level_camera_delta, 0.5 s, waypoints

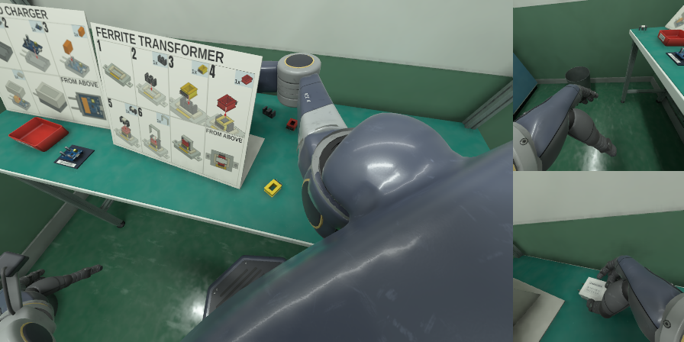R -332 403 649, -74 67 10, 13 0 99, 29, tips 15 17 124, 16 78 125, 6 43 73, -10 40 64, -22 40 58. L -408 458 36, -6 85 52, 99 0 12, 96, tips 15 12 123, 21 -106 124, 4 -106 125, -13 -107 122, -28 -104 102. Base. Head -42 57. Camera 440, 0 84 54, 100 0 0

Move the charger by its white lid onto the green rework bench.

R500499500500500500510t500493500i500505500m500500502r500500501l500499502 L500500500500500500500 B500500500
